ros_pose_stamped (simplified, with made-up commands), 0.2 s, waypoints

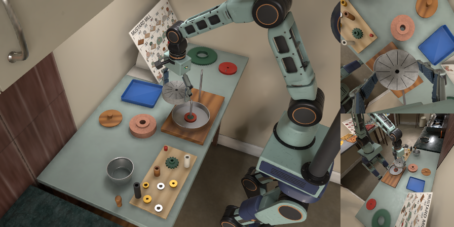R 519 28 181, 0 0 -100, 97 -26 0, 118. Base. Camera 12 888 1070, 37 -59 -72, -85 -53 0
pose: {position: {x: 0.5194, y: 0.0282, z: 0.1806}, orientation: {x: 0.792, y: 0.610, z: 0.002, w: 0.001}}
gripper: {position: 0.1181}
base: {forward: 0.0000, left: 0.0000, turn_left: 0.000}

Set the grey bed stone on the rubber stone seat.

pose: {position: {x: 0.4701, y: 0.0085, z: 0.1847}, orientation: {x: 0.793, y: 0.610, z: 0.000, w: 0.002}}
gripper: {position: 0.1083}
base: {forward: 0.0004, left: 0.0012, turn_left: 0.000}
